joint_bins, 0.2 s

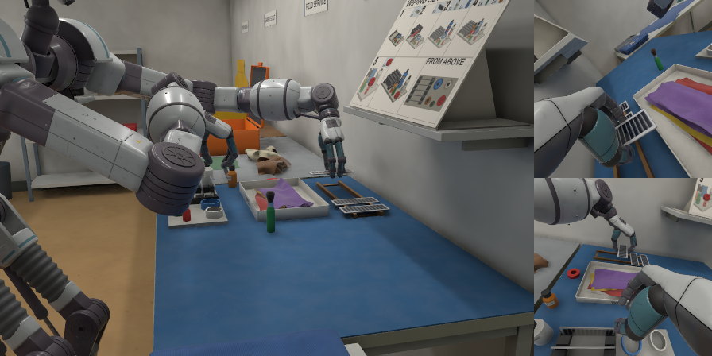R joints 90 2 -81 121 30 -103 105, 463 301 147, -8 31 -95, 100 6 -7, 27, tips 21 34 153, 29 82 154, 6 82 154. L joints 87 56 -55 72 110 -71 -70, 803 414 94, 7 -9 -99, -29 95 -11, 48, tips 22 -24 153, 30 -92 154, 6 -92 155. Torso joints 419. Base. Camera 847 -1097 455, -16 96 -25, 99 16 -2

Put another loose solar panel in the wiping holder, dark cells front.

133 132 133 124 142 133 147 59 128 128 128 128 128 128 128 128 128 124 134 132 138 133 132 130 71 128 128 128 128 128 128 128 128 128 128 128 128 128
